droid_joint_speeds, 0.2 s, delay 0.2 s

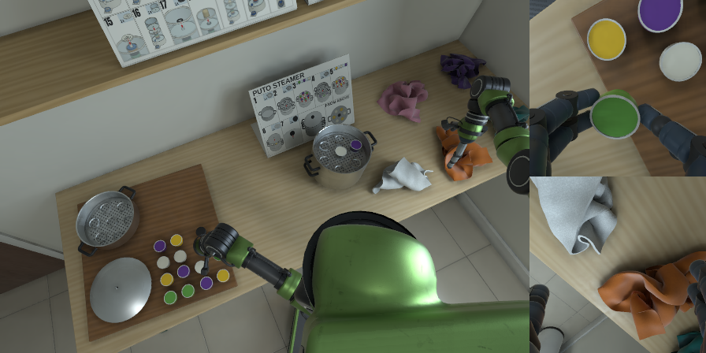R joints -4 58 21 3 -115 4, 694 -172 181, 7 0 -100, 100 0 7, 126, tips 0 -75 146, 12 74 147, -12 74 147. L joints 71 -14 113 -13 -66 -157, 174 551 91, 0 -8 -100, -4 100 -8, 34, tips 0 26 145, 12 -25 146, -12 -26 147. Torso joints 733. Base. Camera 13 306 1131, 41 13 -90, 21 -98 -5

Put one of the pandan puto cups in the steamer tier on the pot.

[0.00, 0.00, 0.01, 0.00, 0.00, 0.00, 0.00, 0.000, 0.000, 0.000, 0.000, 0.000, 0.000, 0.000, 0.000, 0.000, -0.76, 0.00, 0.18, -0.18, -0.28, 0.28, 0.85, 0.000, 0.000, 0.000, 0.000, -0.003, 0.005, 0.000, -0.006, 0.003, 0.000, 0.000, 0.000, 0.00]
